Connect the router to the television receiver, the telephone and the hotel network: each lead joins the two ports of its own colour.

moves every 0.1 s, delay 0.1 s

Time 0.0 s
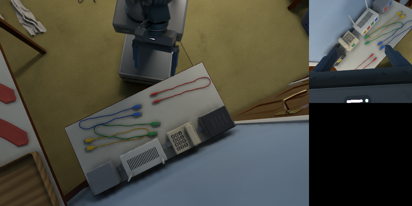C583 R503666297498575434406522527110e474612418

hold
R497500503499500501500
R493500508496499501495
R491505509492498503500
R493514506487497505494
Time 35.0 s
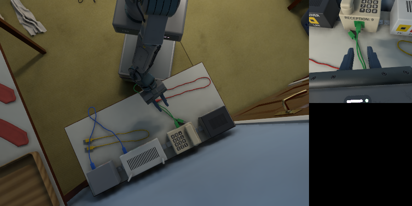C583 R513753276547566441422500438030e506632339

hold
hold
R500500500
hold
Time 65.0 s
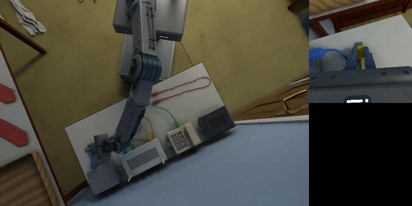C583 R421771226425564485480500598015e494687305

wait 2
R488495500
R475489501
R467482501500499500500
R469475501500497500500
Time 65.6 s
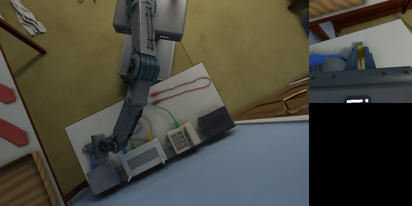C583 R416769227425564485480500598015e491686305

R482464504500492500500
R496455508500488500500
R516454514500485500500e524446521
R530461519500485500500
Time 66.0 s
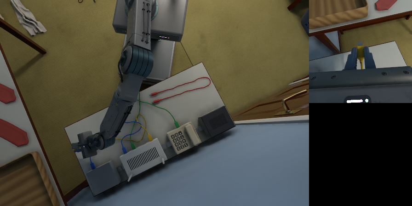C583 R408755228427564477470500595015e488672308

R541472522500485500500
R546480523500485500500
R549487523501485500500
R552491522501484500500
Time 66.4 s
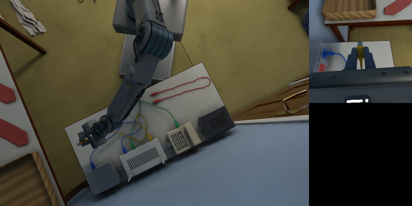C583 R423742236434564461449500586015e504654319

R553494522500484500500
R553496522500485500500
R553499522500485500500
R552501521500484500500
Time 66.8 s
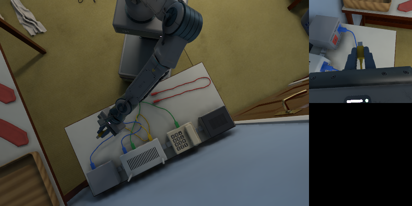C583 R445739246444564447431500572015e525650330

R550501519500485500500e539504529
R547502517501486500500e531502527
R544503516501487500500e528503526
R541504515500488500500e527506525
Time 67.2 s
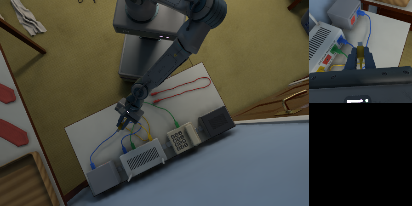C583 R466740254457564436417500556015e543652342

R534503513500490500500e521505522
R525503509500493500500e514504516
R513501505500496499500e506501508
Re502500502
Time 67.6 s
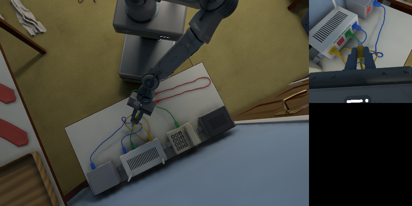C583 R481741259466564431410499543015e552654351

hold
hold
R515502505500496500500
R531504510500491500500
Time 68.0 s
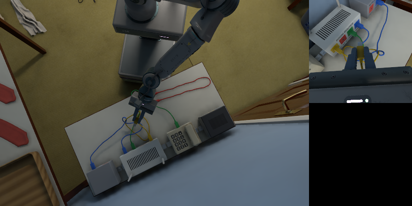C583 R482741259468564431409500542015e553654352

R544506515500487500500
R549507518500486500500
R552508518500485500500
R553509518500484500500
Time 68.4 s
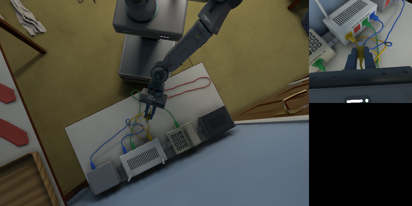C583 R495743264478564427404500529015e560657361

R553510518500484500500
R551510517501485500500
R542508514501488500500
R531506510500491499500
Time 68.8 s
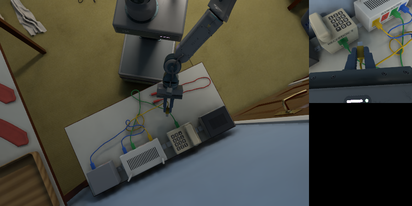C583 R519747272496564424400500505015e567661374

R517503505500495499500
R507501502
R501500500500499500500
hold
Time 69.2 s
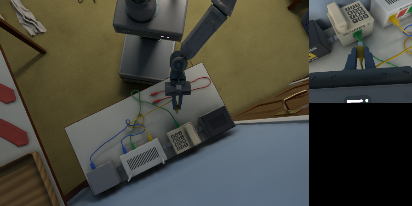C583 R528749275503565424400500497015e569662379

hold
R512503503500497500500
R526506507500493500500
R539509511500489500500
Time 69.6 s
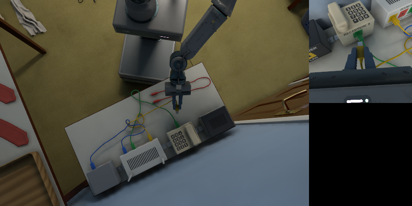C583 R529749275504564424400500495015e570662379

R544511512500487500500
R547512511500486500500
R548513510500486500500
R548515508500486500500
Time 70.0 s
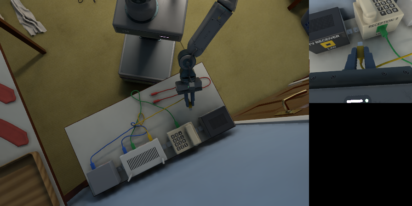C583 R547753279517564425403500478015e573667386

R544516505500487499500
R535515500500489499500
R524512497500493500500
R512507497500496500500
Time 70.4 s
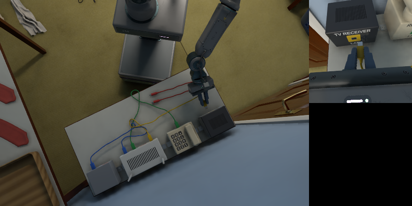C583 R565760281530564430408500460015e576673389

hold
R500500499
hold
hold
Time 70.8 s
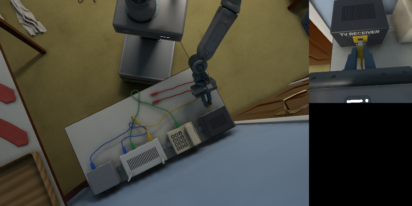C583 R568762280533564431410500457015e576675388

R499502499
R500504497
R501503496501499500500
R502501496
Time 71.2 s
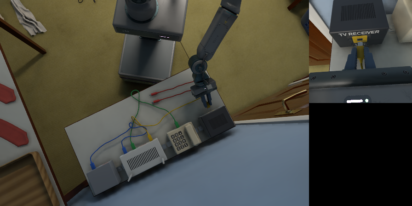C583 R568763280533564431410500457015e576675388

R502499496500500500500
R502500496
R502500494
R503500492
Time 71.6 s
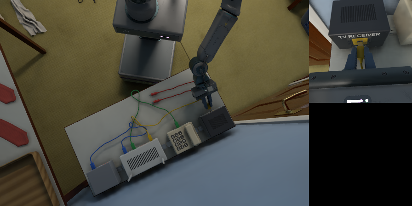C583 R569763278533565431410500457015e576675386

R504500491
R504500490
R505501490
R505501488
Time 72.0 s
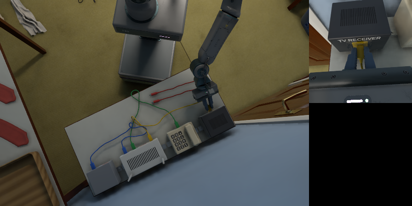C583 R570763276533565432410500457015e576675384

R504501491
hold
R503501494
R502501497
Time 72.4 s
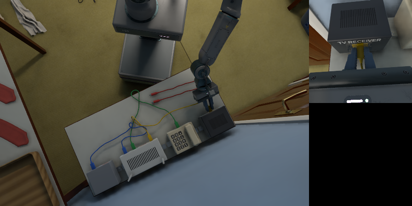C583 R570763275533566432410500457015e575674383

R500501499
R499500502
hold
hold
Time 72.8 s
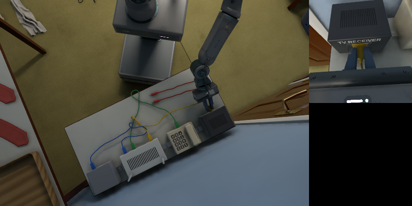C583 R570763275533565431410500457015e576675384

R498500501500500500515
hold
hold
hold
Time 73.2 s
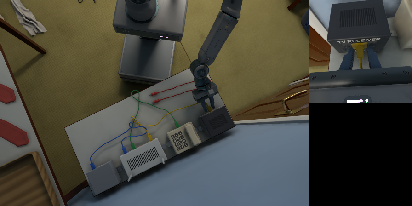C583 R570763275533564431410500457030e576675384

R499498502
R495492507499503500500
R490485512497507499500
R486482515495512498500
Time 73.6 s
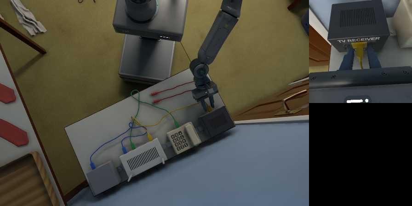C583 R569762276532564430409500458030e576674385

R483484514494516497500
R480487513494519498500
R477489512495520499500
R475491511497520499500
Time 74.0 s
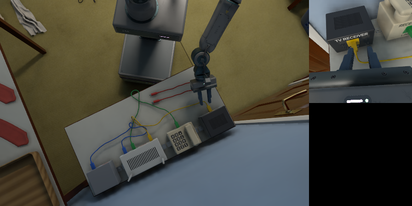C583 R562755282518558420403500478030e576674399

R474493510499520499503
R472495509500521500500
R472496508501521500500
R472497508502521500500
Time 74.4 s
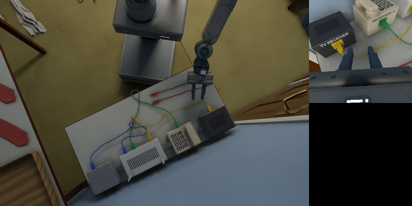C583 R551752287495556417400501507033e575672407

R472498507502520500500
R471499506502520499500
R471501506502520499500
R471502505503520499500
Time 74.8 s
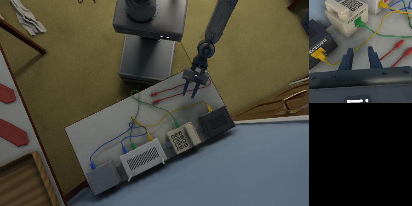C583 R540751290472558423406501535033e574667405

R471502505503520499500
R471503505503521498500
R471504505502521498500
R472505504502520498500
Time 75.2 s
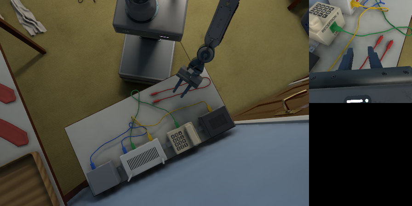C583 R528752292452561437420501561033e572663398

R471505504502520498500
R471506504502520498500
R472507504502520498500
R473509504502520498500e498506472
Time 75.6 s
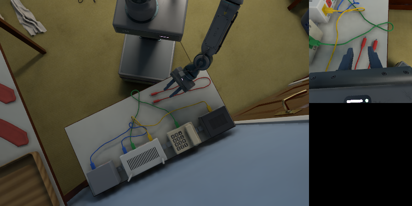C583 R516754294438564455441501581033e571662387

R474511503502519498500e498508471
R479513502501516499500e498509473
R485512501500512499500e498508478
R492508501500507500500e500506488
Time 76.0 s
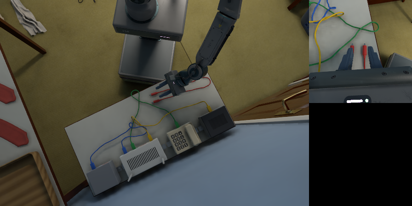C583 R506759296430567474465500594033e570664376

R497503501e500502495
Re500500499
hold
R499501500
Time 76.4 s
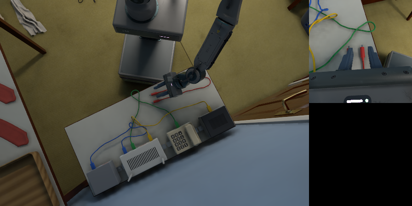C583 R504761296429567478471500596033e570666373

R494509500
R490517499
R490520499
R494517499
